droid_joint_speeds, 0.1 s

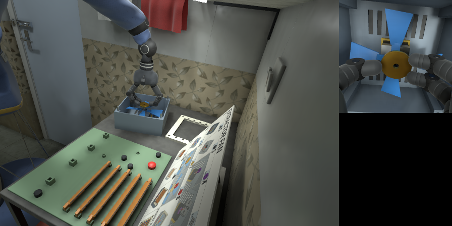R joints -16 133 -3 111 -54 30 -7, 607 -622 92, -1 -1 -100, -68 74 0, 37, tips 0 -31 159, 15 28 160, -15 29 160. Torso joints 532. Base. Camera 143 -1279 521, 60 62 -50, 76 -65 11

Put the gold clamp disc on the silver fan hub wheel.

[-0.02, 0.00, 0.01, 0.01, 0.03, -0.02, -0.04, 0.85, 0.000, 0.000, 0.000, 0.000, 0.000, 0.000, 0.000, 0.000, 0.000, 0.000, 0.000, 0.000, 0.00]
